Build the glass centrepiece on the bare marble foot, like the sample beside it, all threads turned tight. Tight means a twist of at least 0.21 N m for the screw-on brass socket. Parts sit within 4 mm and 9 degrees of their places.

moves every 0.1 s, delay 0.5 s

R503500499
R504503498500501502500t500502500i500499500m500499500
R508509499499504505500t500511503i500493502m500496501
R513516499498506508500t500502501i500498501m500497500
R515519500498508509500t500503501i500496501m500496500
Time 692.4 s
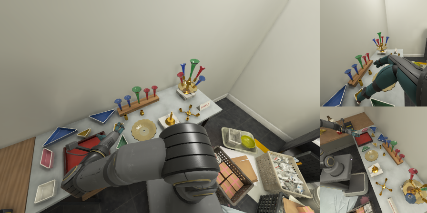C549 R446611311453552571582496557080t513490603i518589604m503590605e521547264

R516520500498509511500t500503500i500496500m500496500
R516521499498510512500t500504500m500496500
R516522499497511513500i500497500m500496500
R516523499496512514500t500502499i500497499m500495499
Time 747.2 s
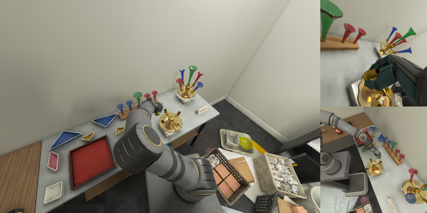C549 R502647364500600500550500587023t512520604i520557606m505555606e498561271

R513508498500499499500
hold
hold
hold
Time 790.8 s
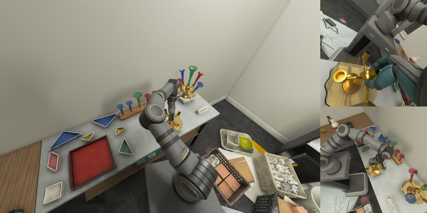C549 R522651359500600500487500401024t512521604i520558605m505557605e502588312

R502501499500477500500t501498500i500503500m500503500
R502501499500459500500t501494500i500506500m500506500
R502501499500446500500t501493499m500506500e474508477
R501501499500442500500t501496500i500503500m500504500
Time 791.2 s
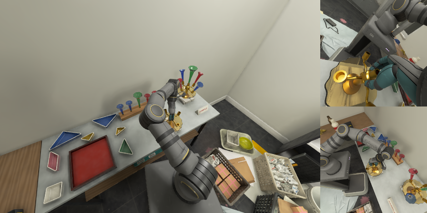C549 R522651359500600500488500401027t511519605i520559605m505558605e502588312

R502500499500441500500
R502500499500440500500
R502500499501440500500
R502500500501440500500e479493454
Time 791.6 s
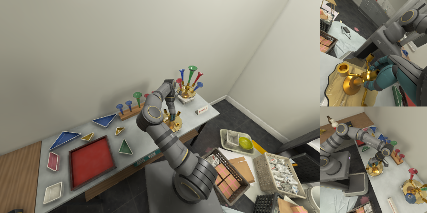C549 R522651359500600500520500402035t512516605i520563605m505563605e499588309

R502500500501441500500
R502499500500441499500
R502500500500441499500
R502499500501440500500t500504500i500498500m500497500
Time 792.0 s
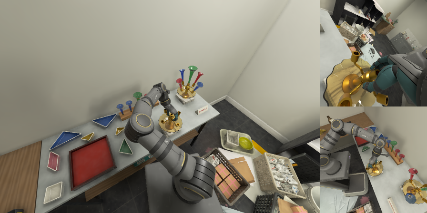C549 R522651359499600500574500433040t513513605i520565605m505566605e491585298

R502500501501440500500t500510500i500492500m500492500
R503499500501443500500t500513500i500489500m500488500
R503499501501459500500t500503499i500496500m500497500
R503499501501480500500t500505498m500499499
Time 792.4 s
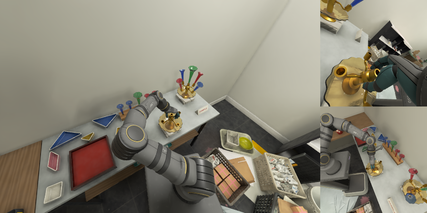C549 R522651359500600499600500508040t513513605i520565605m505566605e487578282

R502499501500512500500t500509497i499497499m500498498
R502499500500538500500t500512497i499496499m500496498
R502499500500556500500m500497499
R502500501501562500500t502511498i500495499m500497499
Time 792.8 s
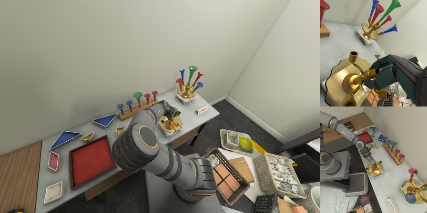C549 R522651359500600499571500571025t513521605i520559606m505558606e496563273

R503500500501563500500t503511498m500496499
R503500500500563500500t504511498
R503500500500563500500i499496499
R503500500500563500500
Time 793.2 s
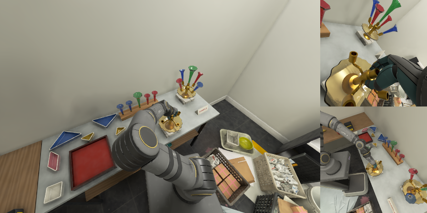C549 R522651359500600499581500559024t511521604i520559605m505558604e496563273

R503500499500563500500t508511497
R503500499500563500500
R503500499499563501500t511512498
R503501499499563501500e523520539
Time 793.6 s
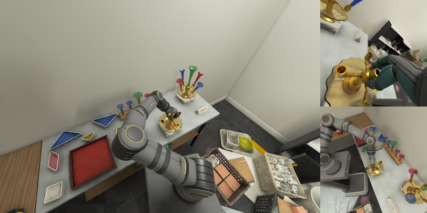C549 R522651359500600500599500488024t509521604i520558605m506558605e487579282

R503501498499563501500
R503500498500560500500e523502524
R504500498499542500500
R504500499499523500500
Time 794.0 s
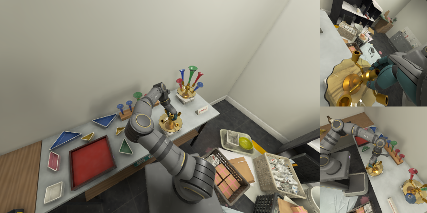C549 R522651359500600501565501424024t507521604i520558605m506559605e491586299

hold
R504501499500503500500
R505501498t512510497i498494498m499497499
hold
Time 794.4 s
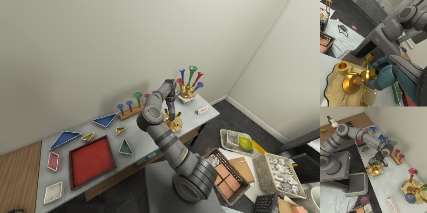C549 R522651359500600501498501400024t507522604i520558605m506558605e500588310

hold
R505500498500500500500t509508499i499496500m500498500
R505500498500499500500t503503500i500499500m500499500
R505500498500497499500t500499500i501500500m500501500
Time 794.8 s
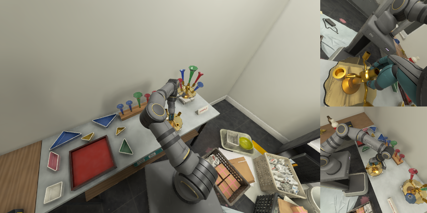C549 R521651359500600500487500401022t507523604i520559605m505557604e503587312

R505501498500493499500t500499500i501501500m500502500
R505501499500475499500t501498500i500502500m500503500
R504501499500455500500t502498500i500503500m500503500
R502501499500439500500t503494500i500506500m501506500
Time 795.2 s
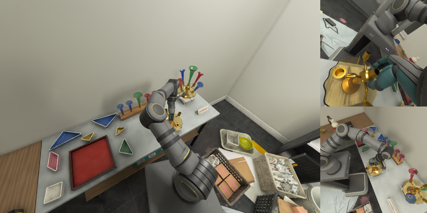C549 R521651359499600500488500401023t507522604i519559605m505556604e503586312

R501500498500434500500t506493500
R501500499500433500500t506494500i500503500e469498459
R501500499500433500500t504498500
R501500500500432500500m500501500
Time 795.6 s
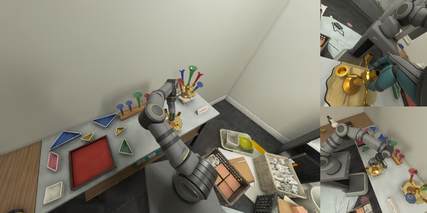C549 R522651359500600500505500400028t505519604i520560605m504559605e502586311

R502500500501432500500
R502500500501432500500
R502500500501433500500
R502499500501433500500t501500500
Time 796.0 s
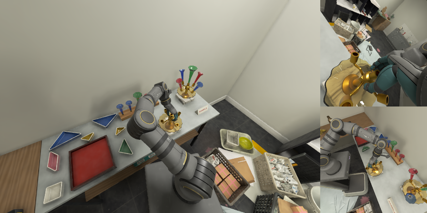C549 R522651359499600500574500433040t511512604i520565605m505565605e494583300

R502499500501433500500t501503500i500498500m500498500
R503500500501433500500t501509500i500492500m500492500
R503500500501436500500t500512500i500488500m500489500
R503499501501454500500t500511500m500490500
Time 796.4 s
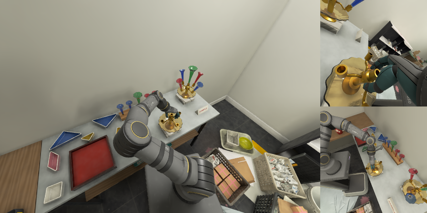C549 R522651359499600499600501509040t512513604i520565605m505565605e490574283

R502498501501474500500t500503500i500499500m500500499
Rt501512497i499496498m500498498
R501499500500500500500t501518494i499493497m500496497
R503500500500515500500m500494498
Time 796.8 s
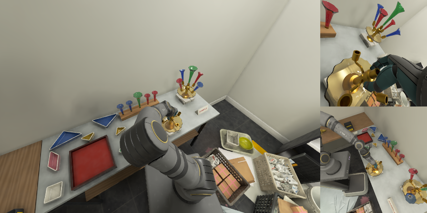C549 R522651359500600499562501579031t513517604i520561605m505561605e502558274

R503500501500531500500t502518494i499491498m500492497
R502500501501542500500t503520493i499490498m500491497
R502501500501543500500t505522492i498490497m499490496
R503501500501531500500t508525491i498486496m499486495
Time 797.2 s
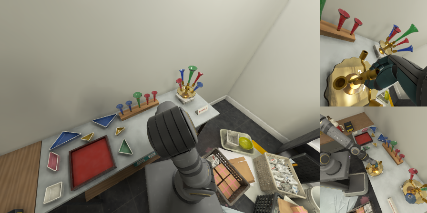C549 R521651359500600500533500594024t513521604i520559605m505558604e516550275

Rt512525491m499485495
Rt514525491
Rt516525491
hold
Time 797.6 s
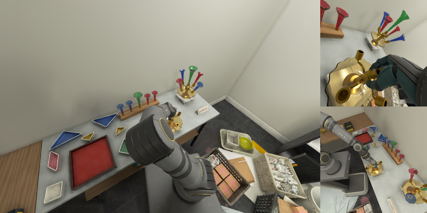C549 R522651359500600500564500577022t507523603i521557605m506558604e505556274

Rt513520494i497491498m498489496
R503500499500498500500t504507499i499497499m499496499
R503500499500495500500t499500500i500501500m500501500
R504499499t500499500
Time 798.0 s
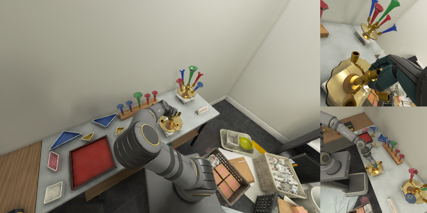C549 R522652359500600500577500563021t504523603i522555604m506558604e497562273

R504498499t500498500i500501500m501501500
R504498500500499501500t500497500i500502500m500502500
R503498500t501493500i500505500m500506500
Rt505490501i499510500m499508500
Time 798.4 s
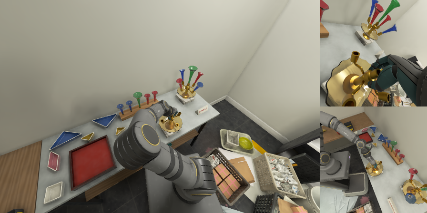C549 R522652359501600500576499564022t504523603i522556605m506559605e497562273

R502499500500500500500t507492501i498509500m499506500
Rt506495501i498505500
Rt504498500
Rt503499500
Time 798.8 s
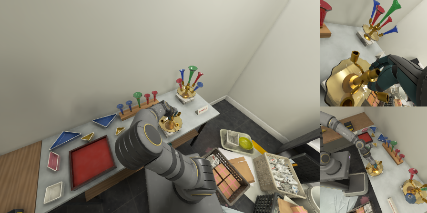C549 R522651359500600500574500567027t504520603i522559605m507561605e498561273

hold
R504499501
R504498501
hold
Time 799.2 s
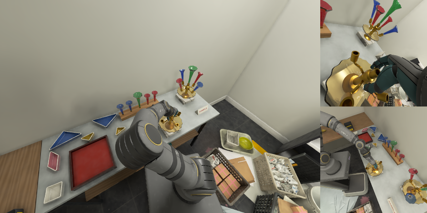C549 R522651359500600500574500567044t510511604i520568605m506568605e499561273

hold
hold
hold
hold
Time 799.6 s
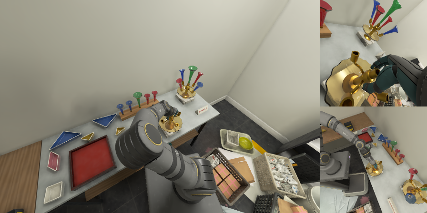C549 R522651359500600500574500567044t512511604i520568605m505568605e499561273

hold
hold
hold
hold
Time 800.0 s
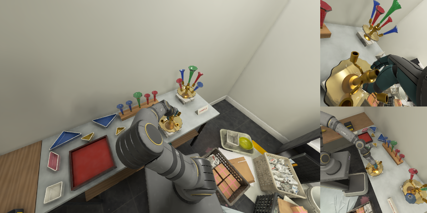C549 R522651359500600500574500567044t512511604i520568605m505568605e499561273

hold
hold
hold
hold
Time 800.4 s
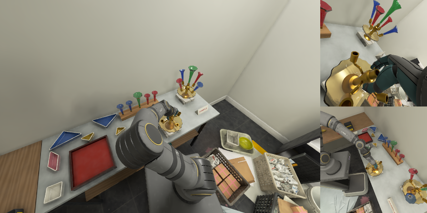C549 R522651359500600500574500567044t512511604i520568605m505568605e499561273

hold
hold
hold
Rt500506500i500494500m500495500
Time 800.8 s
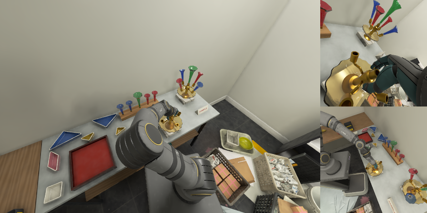C549 R522651359500600500574500567044t512511604i520568605m505568605e499561273

Rt500511500i500489500m500489500
Rt500512500i500488500m500488500
Rt500511500i500490500m500489500
Rt500501500i500501500m500501500
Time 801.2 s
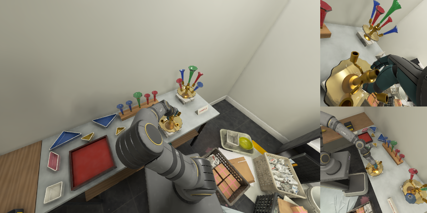C549 R522651359500600500574500567044t512511604i520568605m505568605e499561273

Rt501505498i499500499m500501498
Rt501510497i499498499m500499498
Rt501509498
Rt501510498i499494499m500495499
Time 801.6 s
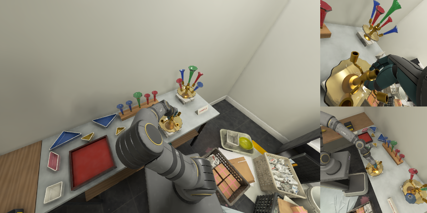C549 R522651359500600500574500567026t512519604i520558605m506558605e499561273

hold
Rt501510498
hold
hold
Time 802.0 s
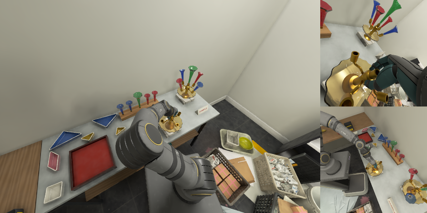C549 R522651359500600500574500567026t513520604i520559605m506559604e499561273

R503499500500499500500t501505499i500497500m500498500
R503499500500498500500t500500499i500499500m500499500
R503499500500496500500t500499500i500501500m500501500
R503499500500494500500t500499500i500502500m500502500
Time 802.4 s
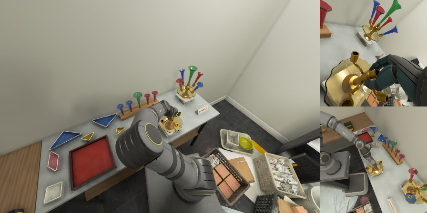C549 R522651359500600500574500567025t513520604i520558605m506558604e499561273

R502499500500485501500t500498500i500503500m500503500
R502499500500475501500t500498500i500503500m500503500
R503499500500468500500t500496500i500505500m500505500
R503499501501468500500
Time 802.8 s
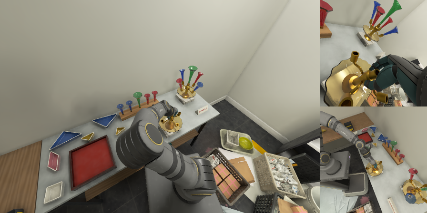C549 R522651359500600500573500568027t513519604i520558605m506558605e499560273

R503499501501478500500m500503500
Rm500502500
R503499500500497500500t500499500i500501500
Rt500503500i500497500m500498500
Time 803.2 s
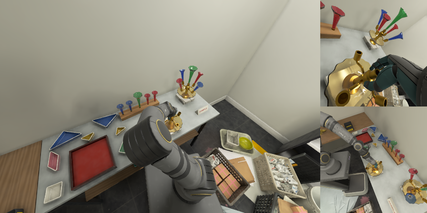C549 R522651359500600499558501582032t513517604i520562605m506561605e504557273

Rt500509500i500491500m500492500
Rt500512500i500488500m500489500
Rt500503500i500497500m500497500
Rt501507499i499498499m499499499
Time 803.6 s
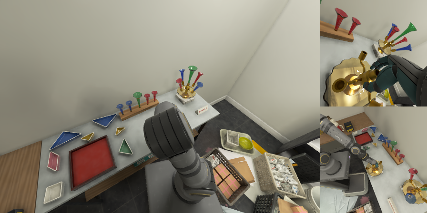C549 R522651359500600500536500593038t513514604i520565605m506565605e514550275

Rt502518494i498493497m499494497
Rt503527490i498488496m499489496
hold
Rt503526491i499486496m500488496
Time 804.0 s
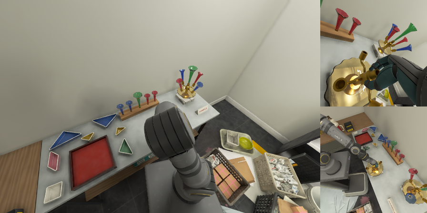C549 R522651359500600500536500593026t512520605i521558606m506559605e515550275

R504498501500498500500
R504499501500497500500
R504499501500497500500t503526490
R503499501500501500500
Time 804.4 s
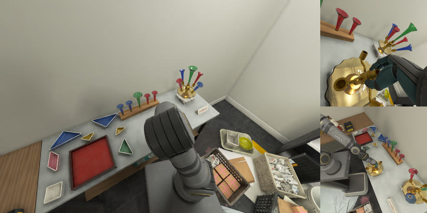C549 R522651359500600500536500593023t512522604i520558605m505558604e515550275

R503499501500515500500
R503500501500530500500
R503501501500541500500
R503501500501543500500
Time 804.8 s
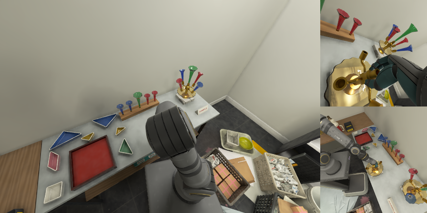C549 R522651359500600500534500594023t513522604i521557605m505557604e515550275

R504501500501531500500
R504501499500517500500t512526491i497490497
hold
Rt516526490m499487495
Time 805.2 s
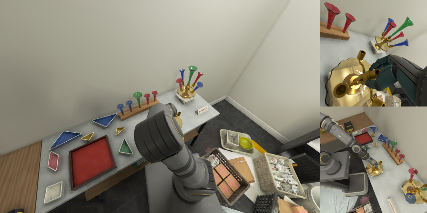C549 R522651359500600499552500585022t510522604i521556605m505557604e510553275

hold
R505501499500501500500t514520494i498492498m499490497
R505500499500498500500t505507499i499497499m499496499
R505500499500495500500t500499500i500501500m500501500
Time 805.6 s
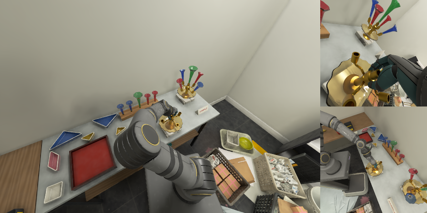C549 R522651360500600500577500564021t503523603i521554604m506558605e497562274

R504499499t499499500
R504498499t499499500i500502500m500502500
Rt500498500i500502500m500503500
Rt502494500i500506500m500506500
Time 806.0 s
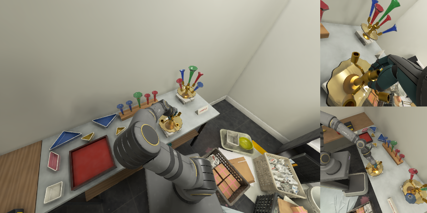C549 R522651360500600500577500564021t504523603i521555605m506558605e497562274

Rt506489500i500511500m500509500
Rt507492501i499509500m499506500
Rt506496501i498505500
Rt504499501
